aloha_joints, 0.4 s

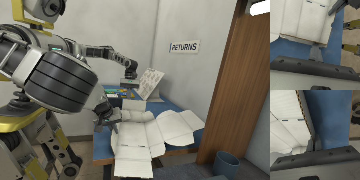R joints 81 35 -116 122 -140 51 15, 376 -44 822, 34 34 -88, -94 4 -35, 3. L joints 91 47 -102 104 101 -64 -38, 435 128 918, -1 -34 -94, -100 3 0, 0. Torso joints 411. Base. Camera 390 -602 1174, 10 96 -25, 99 -8 10
[1.597, 0.820, -1.772, 1.819, 1.760, -1.109, -0.666, 0.00, 1.418, 0.618, -2.019, 2.125, -2.452, 0.898, 0.258, 0.02, 0.411, 0.000, 0.000, 0.000]

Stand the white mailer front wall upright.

[1.603, 0.934, -1.803, 2.054, 1.557, -1.014, -0.525, 0.24, 1.426, 0.609, -2.022, 2.119, -2.429, 0.900, 0.244, 0.00, 0.411, 0.000, 0.000, 0.000]
